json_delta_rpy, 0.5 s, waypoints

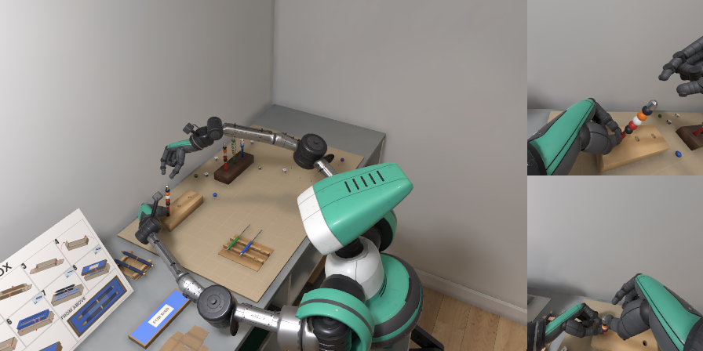R 744 -137 210, 16 56 -81, 96 -27 1, 10, tips 15 29 124, 15 65 125, 6 43 74, -10 40 66, -22 39 59. L 753 -98 76, -15 -84 -52, -98 17 0, 0, tips 13 -42 124, 17 -51 126, 6 -43 69, -10 -41 62, -21 -40 56. Base. Camera 10 905 1092, 29 -76 -58, -93 -36 1

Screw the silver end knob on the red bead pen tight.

{"right": {"position": {"x": -0.5, "y": -2.0, "z": 0.5}, "rotation": {"roll": 0.2, "pitch": 0.3, "yaw": 5.0}, "thumb": {"thumb_x": 0.1, "thumb_y": -0.2, "thumb_z": 0.0}, "index": {"index_x": 0.2, "index_y": -0.6, "index_z": -0.8}, "middle": {"middle_x": -0.1, "middle_y": 0.1, "middle_z": 0.3}, "ring": {"ring_x": 0.0, "ring_y": 0.0, "ring_z": 0.2}, "little": {"little_x": 0.3, "little_y": 0.1, "little_z": -0.5}}, "left": {"position": {"x": -0.3, "y": -1.5, "z": -0.5}, "rotation": {"roll": 0.0, "pitch": 0.0, "yaw": -0.1}, "thumb": {"thumb_x": 2.3, "thumb_y": -5.9, "thumb_z": -1.5}, "index": {"index_x": 0.6, "index_y": 6.2, "index_z": -2.2}, "middle": {"middle_x": 0.0, "middle_y": 0.0, "middle_z": -0.4}, "ring": {"ring_x": -0.2, "ring_y": 0.1, "ring_z": -0.6}, "little": {"little_x": 0.3, "little_y": 0.0, "little_z": 0.1}}, "base": {"forward": -0.2, "left": 0.1, "turn_left": 0.0}}
